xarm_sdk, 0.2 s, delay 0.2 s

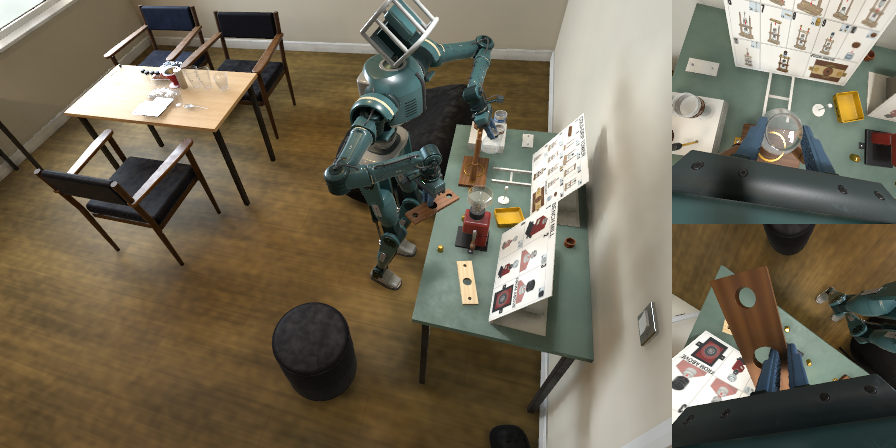R 329 -363 1091, 1 -1 -100, -88 48 -1, 11. L 399 196 996, 50 7 -86, 15 -99 0, 46. Base. Camera 684 -1340 2224, -41 51 -76, 86 50 -13
right.set_servo_cartesian([329.4, -362.9, 1090.9, -179.5, -0.1, -118.8])
right.set_gripper_position(86)
left.set_servo_cartesian([399.2, 196.5, 996.4, 179.7, -30.6, 8.8])
left.set_gripper_position(354)
base.move(0.0, 0.0, 0.0)

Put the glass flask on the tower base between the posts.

right.set_servo_cartesian([329.3, -362.8, 1091.3, -179.4, -0.1, -118.8])
right.set_gripper_position(2)
left.set_servo_cartesian([364.4, 185.6, 947.1, 179.7, -30.7, 7.5])
left.set_gripper_position(280)
